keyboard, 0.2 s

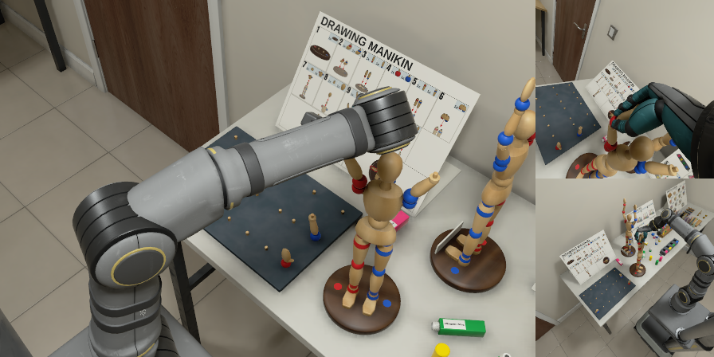R 117 653 645, -20 96 18, 34 -11 93, 7, tips 13 26 104, 20 43 105, 6 48 105. Base. Camera 1885, -1 76 65, 100 1 0

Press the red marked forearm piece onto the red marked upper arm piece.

> f1 x7
